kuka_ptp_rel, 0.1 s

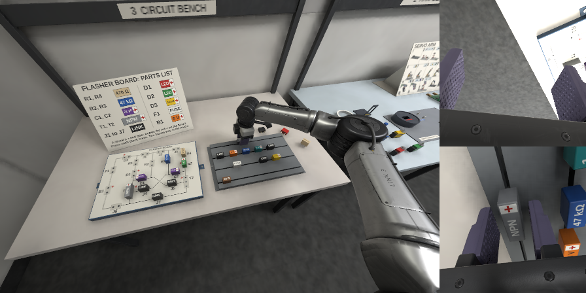R joints 86 47 -94 83 88 -82 -40, 596 -322 29, 0 0 -100, -97 23 0, 34. L joints 116 62 -101 86 101 -103 64, 526 452 264, 0 0 -100, 64 -77 0, 94. Torso joints 232. Base. Head -25 52. Camera 228 -32 554, 56 -26 -79, -42 -91 0

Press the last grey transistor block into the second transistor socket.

R: PTP_REL {A1 -0.25, A2 -0.10, A3 -0.02, A4 -0.24, A5 -0.11, A6 0.22, A7 -0.11}
R: GRIP(27.9)
